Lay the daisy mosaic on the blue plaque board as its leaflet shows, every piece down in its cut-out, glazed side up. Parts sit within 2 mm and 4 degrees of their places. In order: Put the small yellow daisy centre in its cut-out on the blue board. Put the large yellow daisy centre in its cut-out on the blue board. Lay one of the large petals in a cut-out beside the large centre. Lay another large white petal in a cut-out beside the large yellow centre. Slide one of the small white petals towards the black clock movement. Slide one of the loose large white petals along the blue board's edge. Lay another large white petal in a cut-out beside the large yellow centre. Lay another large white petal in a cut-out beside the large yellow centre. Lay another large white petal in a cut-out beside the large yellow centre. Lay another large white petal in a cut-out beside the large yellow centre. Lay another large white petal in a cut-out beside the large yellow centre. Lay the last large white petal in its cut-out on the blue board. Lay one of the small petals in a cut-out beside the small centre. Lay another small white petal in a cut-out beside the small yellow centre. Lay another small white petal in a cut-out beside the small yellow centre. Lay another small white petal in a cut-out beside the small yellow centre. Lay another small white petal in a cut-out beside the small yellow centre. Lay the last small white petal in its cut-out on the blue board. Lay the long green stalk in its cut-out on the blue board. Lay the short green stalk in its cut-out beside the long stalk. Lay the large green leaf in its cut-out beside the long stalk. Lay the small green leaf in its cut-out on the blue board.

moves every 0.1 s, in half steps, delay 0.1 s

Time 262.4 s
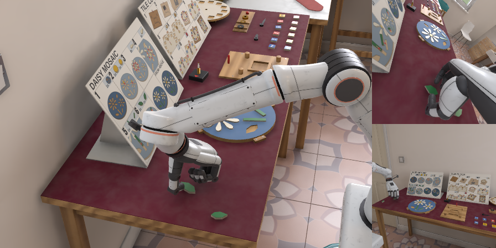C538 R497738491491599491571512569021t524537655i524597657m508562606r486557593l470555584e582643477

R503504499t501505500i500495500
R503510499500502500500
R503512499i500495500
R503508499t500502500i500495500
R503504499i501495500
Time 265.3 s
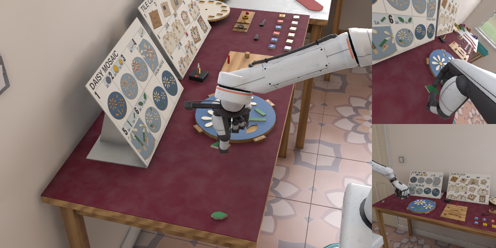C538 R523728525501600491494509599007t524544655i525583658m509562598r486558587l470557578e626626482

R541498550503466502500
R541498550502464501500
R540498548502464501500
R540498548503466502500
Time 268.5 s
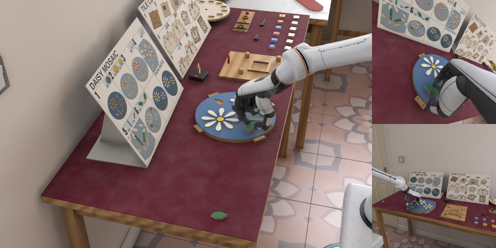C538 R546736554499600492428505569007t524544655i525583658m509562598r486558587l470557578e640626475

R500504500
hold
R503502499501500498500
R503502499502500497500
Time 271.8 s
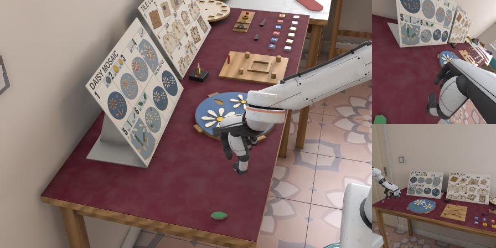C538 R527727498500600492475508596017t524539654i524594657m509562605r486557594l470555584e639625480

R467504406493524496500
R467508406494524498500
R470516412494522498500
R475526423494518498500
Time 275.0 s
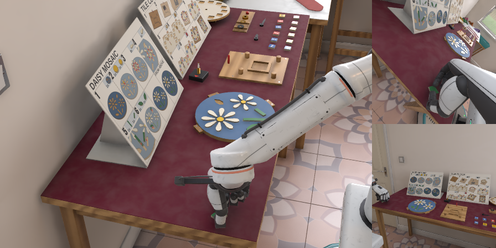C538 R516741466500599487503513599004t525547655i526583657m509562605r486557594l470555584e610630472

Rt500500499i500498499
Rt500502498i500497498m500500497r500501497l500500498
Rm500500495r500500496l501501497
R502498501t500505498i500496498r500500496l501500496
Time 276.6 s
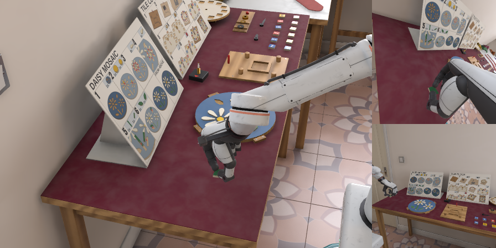C538 R517725492506599490457512590004t524546655i526581657m509562597r486558587l470557578e630626480

R505500568502464504500
R505498568502464504500
R506498569502464504500
R506500569502464504500
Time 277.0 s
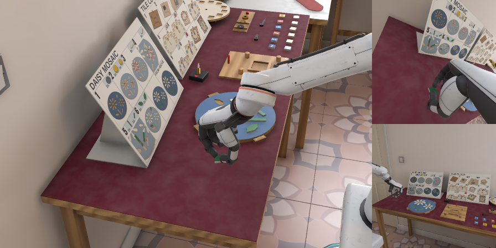C538 R518725507507599492434511574004t524546655i526581657m509562597r486558587l470557578e636625480

R505500568502464504500
R505498568501466503500
R506498567501466503500
R505498564502468504500
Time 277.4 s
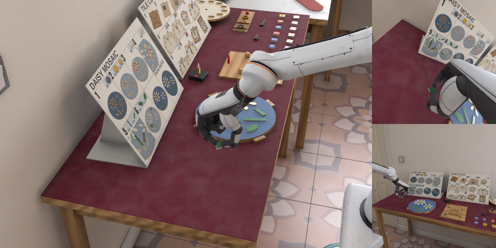C538 R519725521508600494416510553004t524546655i526581657m509562597r486558587l470557578e637625480

R505498564502468504500
R505500564501468503500
R504500565501468503500
R504500565501466503500
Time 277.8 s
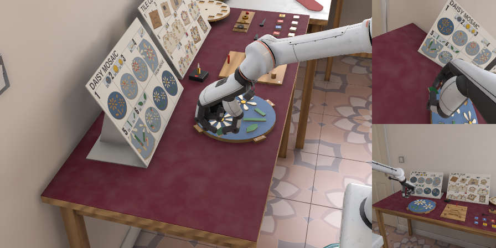C538 R520725537507600497404508528004t524546655i526581657m509562597r486558587l470557578e631625483

R504498565501466503500
R506498567501464503500
R507500568501464503500
R506500569501464503500
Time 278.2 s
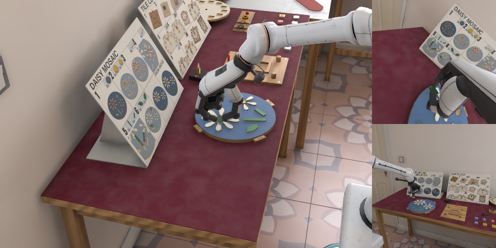C538 R520725550506600499400506504004t524546655i526581657m509562597r486558587l470557578e625626489

R505500568502464501500
R506500569502464501500
R507500568499464502500
R506500569499464502500
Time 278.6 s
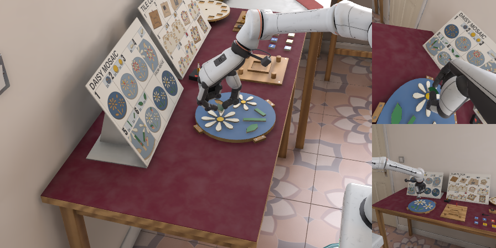C538 R521725565504600501403504477004t524546655i526581657m509562597r486558587l470557578e617630501

R505500568500464500500
R505500568500464500500
R506506567500464500500
R506514562498466499500
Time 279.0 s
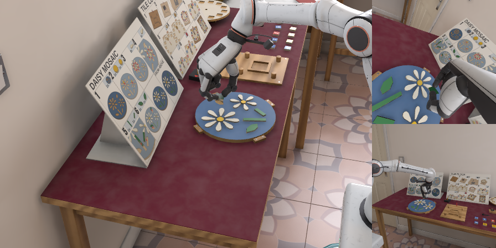C538 R522725582502600502415503448004t524546655i526581657m509562597r486558587l470557578e606641521

R504526551498472499500
R503538538500480500500
R503540521500488500500
R502530508
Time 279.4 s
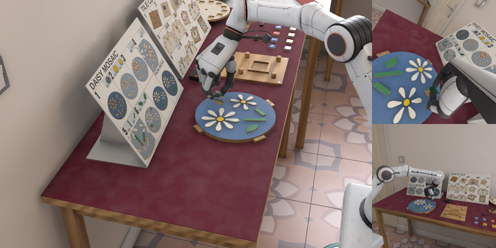C538 R522732590502600501424502435004t524546655i526581657m509562597r486558587l470557578e601649530

R502518501
hold
hold
R499496497
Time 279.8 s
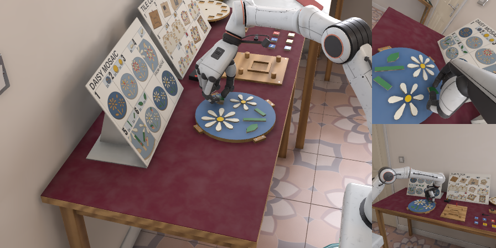C538 R522735591502600501424502435004t524546655i526581657m509562597r486558587l470557578e600651532

hold
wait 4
R502498497
R501498496
hold
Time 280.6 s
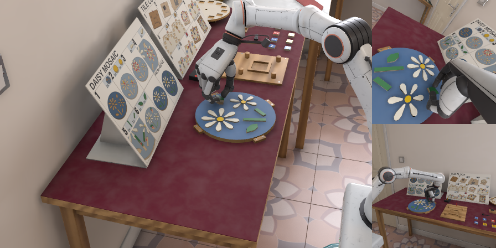C538 R522735590502600502424503435004t524546655i526581657m509562597r486558587l470557578e600651532

hold
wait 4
R500500500497502493500
R498502499492504487500
R497504498488504485500
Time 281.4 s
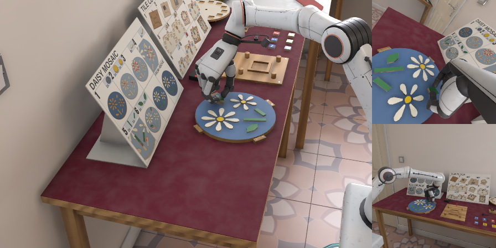C538 R522735591504600501424503435004t524546655i526581657m509562597r486558587l470557578e600652532

R498504499490504486500
R500504500494502491500
R501504498
R501502498
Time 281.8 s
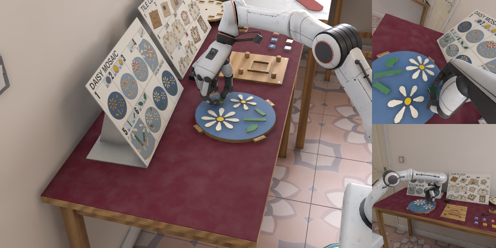C538 R522737590513599494423506437004t524546655i526581657m509562597r486558587l470557578e596658536

R501502498
R503502499503500502500
R503500499505500503500t501505498i501497499r500501499
R503498499507500504500
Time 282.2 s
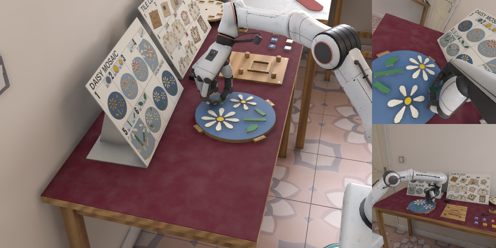C538 R522738590513599494423506437004t524546655i526581657m509562597r486558587l470557578e596658536

R503502499507500504500
R502500497
hold
hold
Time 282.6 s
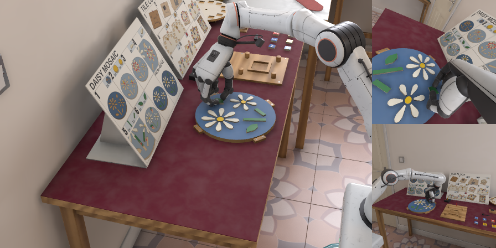C538 R522738591510599498423507437004t524547655i526582658m509562597r486559586l470557578e597655534

R501500498502500501500
hold
hold
Rt500503499i500497499
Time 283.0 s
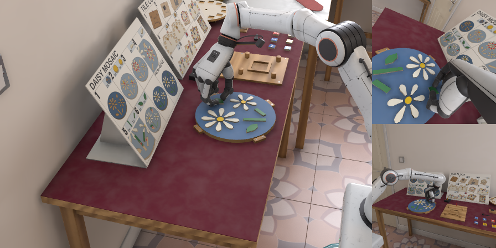C538 R522738591510599498423507437004t525547655i526581658m509562597r486559586l470557578e598654534

R501498498500498500500t500501500i500499500
R501498498500500500500t500499500i500501500
R501496498i500502500
R501486498t500498500i500503500
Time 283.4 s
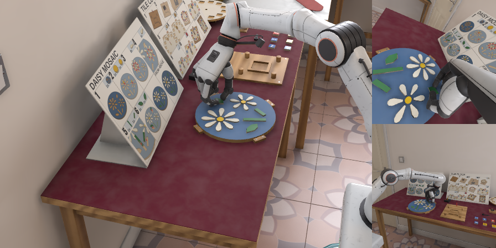C538 R522738590510599498423507437004t524546656i526581658m509562597r486559586l470557578e597655534

R501476498t500496500i499506500m500500501r500500501l500500501
R504470498t500492500i499510499m500500503r500500503l500500502
R508466496t499489499i498513499m500500506l501498504
R523456491t499493499m500500506r499500503l501498504
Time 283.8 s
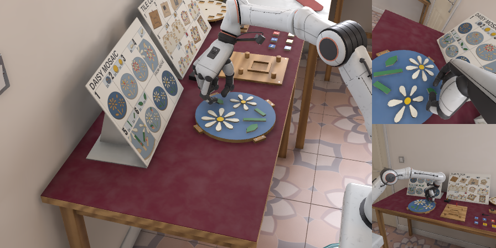C538 R522734590510599498423507437011t524542655i525588657m509562598r486558587l469557579e598654533

R543444486r499500503l501499503
R561434481m500500502r500500503l500500502
R571430478m500500501
R569432476r500499502l500500501
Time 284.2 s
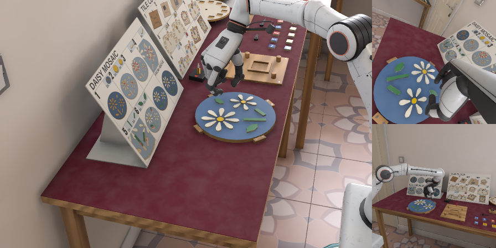C538 R530723588509600499422507437023t523535654i524597657m509562604r486558592l470555584e604646528

R565438479
R554450481m500500501
R544460484t500501500
R529472488
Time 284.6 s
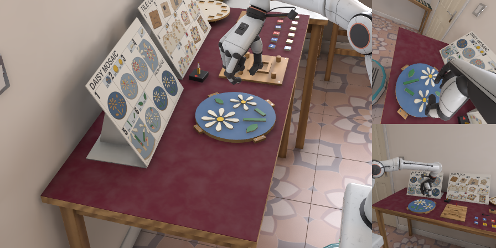C538 R544710584509600499422506437023t523535654i524597657m509562605r486557593l470555585e613638520

R519482493
hold
R504496498
hold
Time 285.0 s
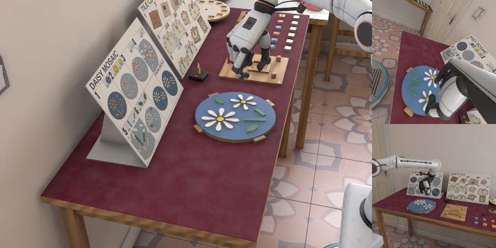C538 R548706583509600499422507437022t524536654i524597657m509562606r486557593l470555585e615637518

hold
hold
hold
hold
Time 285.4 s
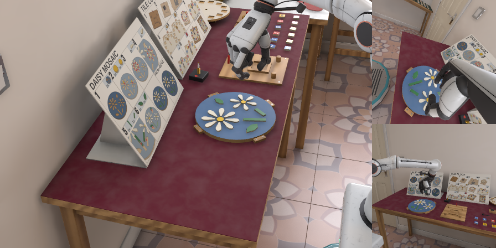C538 R548706582510599498423507437022t524536654i524597657m509562606r486557593l470555585e615637518

hold
hold
hold
hold
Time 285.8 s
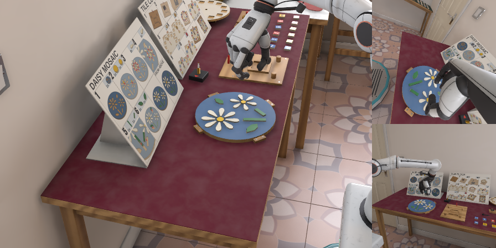C538 R548706582510599498423507437022t524536654i524597657m509562606r486557593l470555585e615637518

done
